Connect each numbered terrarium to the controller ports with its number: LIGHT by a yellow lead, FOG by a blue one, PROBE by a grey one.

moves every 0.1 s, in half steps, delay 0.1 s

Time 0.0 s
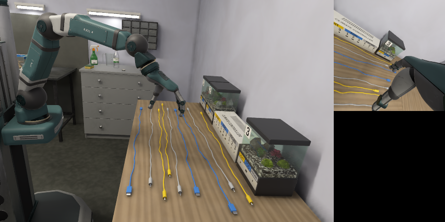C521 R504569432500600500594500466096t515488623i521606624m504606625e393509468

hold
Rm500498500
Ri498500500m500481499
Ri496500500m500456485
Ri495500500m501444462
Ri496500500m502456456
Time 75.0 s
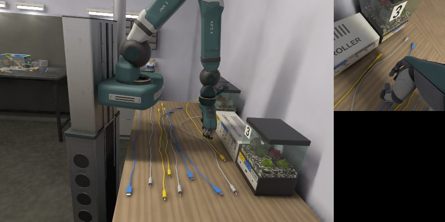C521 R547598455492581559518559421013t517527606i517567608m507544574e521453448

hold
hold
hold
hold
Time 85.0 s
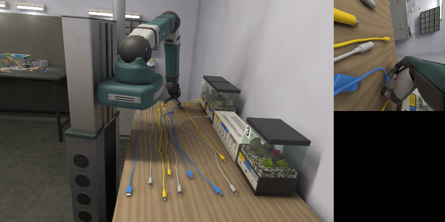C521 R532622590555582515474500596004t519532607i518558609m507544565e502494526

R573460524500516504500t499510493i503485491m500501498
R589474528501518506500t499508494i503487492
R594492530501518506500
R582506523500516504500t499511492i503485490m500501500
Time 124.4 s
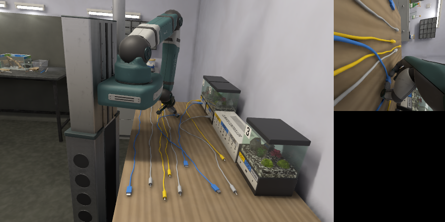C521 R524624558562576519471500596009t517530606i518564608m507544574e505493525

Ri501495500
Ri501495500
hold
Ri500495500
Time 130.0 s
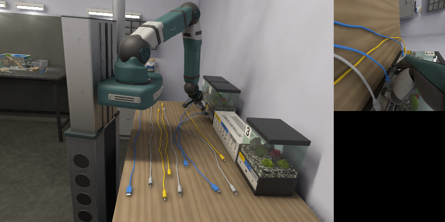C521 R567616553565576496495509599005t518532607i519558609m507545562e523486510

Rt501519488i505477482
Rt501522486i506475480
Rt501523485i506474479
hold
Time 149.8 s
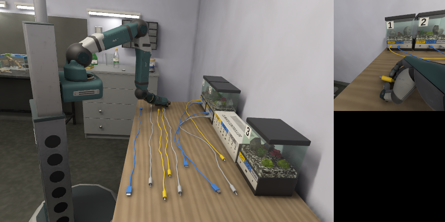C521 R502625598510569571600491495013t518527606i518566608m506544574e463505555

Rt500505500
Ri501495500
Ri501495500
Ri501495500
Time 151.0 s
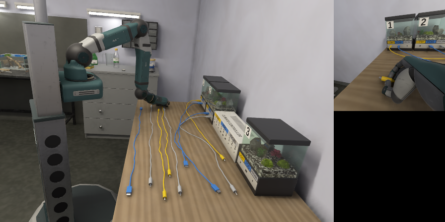C521 R502625598510569571599491495000t518535606i519557607m506544572e463505555

Rm500500497
Rm500500497
Rm500500497
hold
Rm500500497
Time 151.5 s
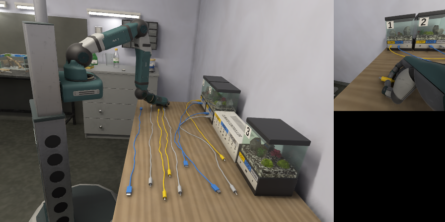C521 R502625598510569571599491495000t518535606i519557607m506544568e463505555

R500494500
R502486498
R510472494503504505500i502490494m500500497
R519460490506510511500
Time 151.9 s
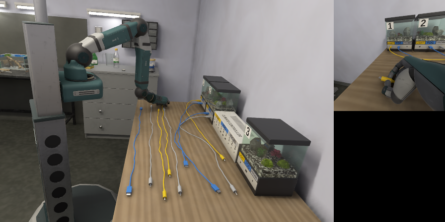C521 R502623598510569571600492495000t518535606i519556607m506544565e463504555

R535452479510520521500
R554448469514530530500
R566448461519538535500
R571452458519542535500t501512493i503489493m500501500
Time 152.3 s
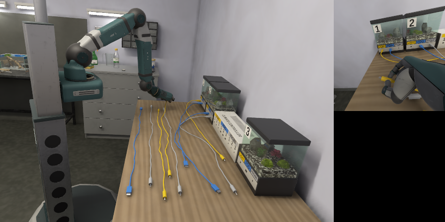C521 R511612593511565575597510477000t518535606i519557607m506544563e461493548

R571466456519542535500t501514492i503486492
R573480457519544535500t501517490i503484490
R573492457521546535500t502519488i503482487
R573498457519546535500t502521486i504481485
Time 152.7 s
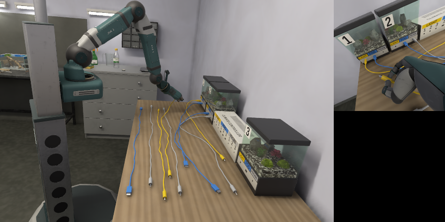C521 R526606585520557580579539452000t518535606i519556608m506545563e460486539

R571504454519546533500t503523485i505479484
R571508454518548531500t503522485
R573518455518548531500
R573528457518548531500
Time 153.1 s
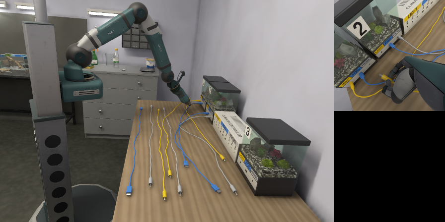C521 R542607576534552578547563438000t518536606i519556608m506545563e464488535

R568538460516548528500
R561540462513544525500
R547534471510532519500
R531522480506520510500
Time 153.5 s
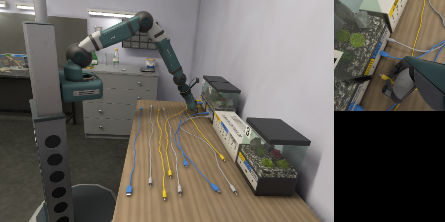C521 R556615569549553570511576435000t519536606i519556608m506545563e471497533

R515512489503510505500
R506504493t502521487i505480486m500500499
Rt501517490i504483489m500501498
R500500498500500500500t501513493i503486492
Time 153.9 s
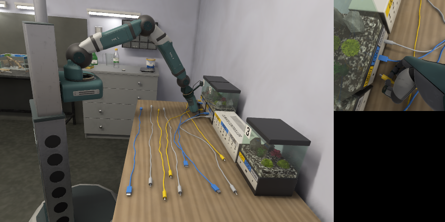C521 R559617567552553567504577436000t519536606i518556608m506545563e474501532

Rt501512494i503487493
hold
hold
Rt501513493m500499501
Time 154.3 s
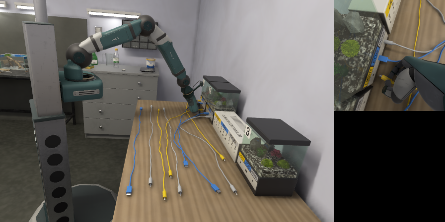C521 R559617567552553567504577436000t518536607i518556609m506546561e474501532

hold
R502500502
R507504508497496503500
R512506511494494507500
R516504510
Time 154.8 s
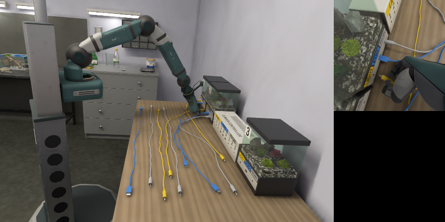C521 R560617567550554567504577436000t518536607i518556609m507545562e474502532

R517502506t501514492i503486491
R514500503t501517490i503484489
R510498500t502519488i504482487
R510498500t502521486i504480485
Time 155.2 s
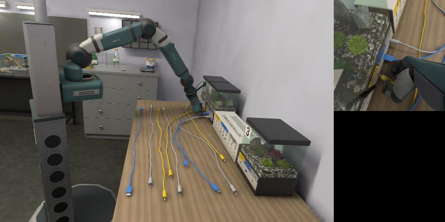C521 R563618568548556567503576435000t518536607i519556609m507545562e476505533

R512500503500500500500t503523484i505478483
R511500505t503525482i505476481
R510500502
hold
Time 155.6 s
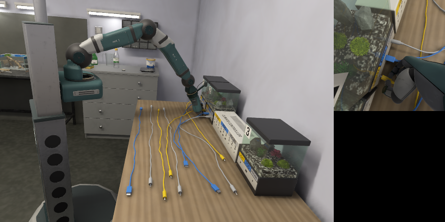C521 R564618568549556567502576435000t518536607i518556609m507545562e476506533

R507500504i506476481
hold
hold
R507498504500500498500
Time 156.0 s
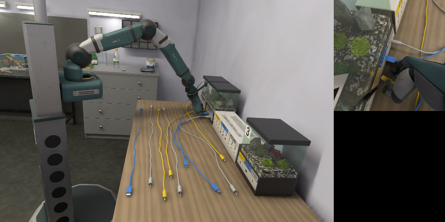C521 R564618568549556567502576435000t518536607i518556609m507545562e476506532

R508496502502502498500
R508496502502502498500
R508496502503502497500
R508496500
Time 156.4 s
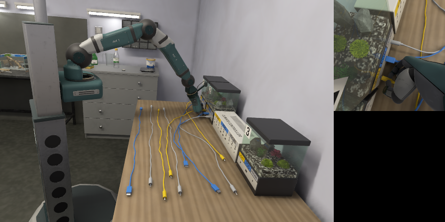C521 R565617568551555567502576436000t517536607i518556609m507545562e476505532

R508494500502502498500
R512494503
R515494505500500498500
R518494504
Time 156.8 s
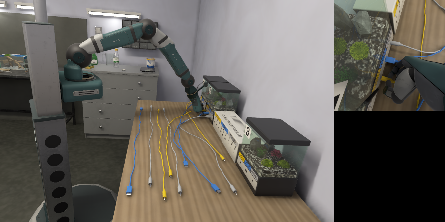C521 R565617567552554566501577436000t516536607i518556609m507545562e476505532

R519492506
R521492507
R523492507
R523492507
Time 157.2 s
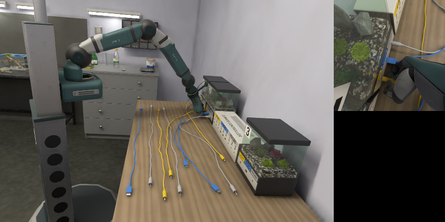C521 R566617567553554566501577437000t515536607i518556610m507545562e476506532

hold
R517492508
R510492508
hold
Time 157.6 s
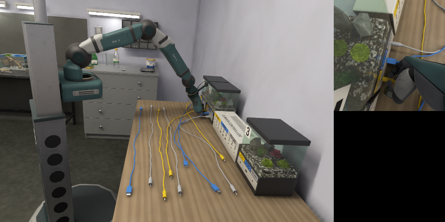C521 R566617567553553566500578437000t514536607i518556610m507545562e476506532

R510494508
R510494508
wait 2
R512492509500496500500
R514490511500498500500
R518490512
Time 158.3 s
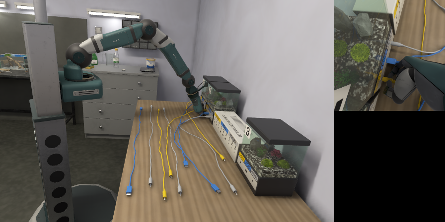C521 R566617567553553566500578437000t515536607i518556610m507545562e476506532

R522490511
R526490510
R528490510
R528490510
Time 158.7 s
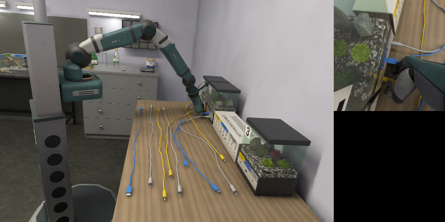C521 R567617567553554565499578437000t514537606i518556610m507545562e476506532

R528490512
R522490513
R515490514
R516490512
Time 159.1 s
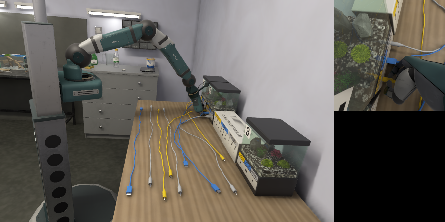C521 R567617567554553565498578438000t514537606i518556610m507545562e477506532

hold
R515490514t507525482i506475479
hold
R517490514498494498500
R517490514500496498500
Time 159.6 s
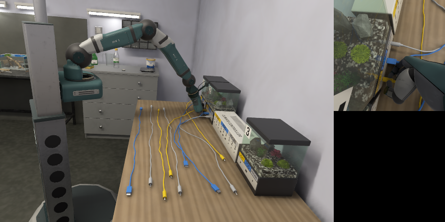C521 R567617567554553565498578438000t514537607i518556610m507545562e476506532

R519490514500496500500
R521490515500496500500
R526490514
R528490514
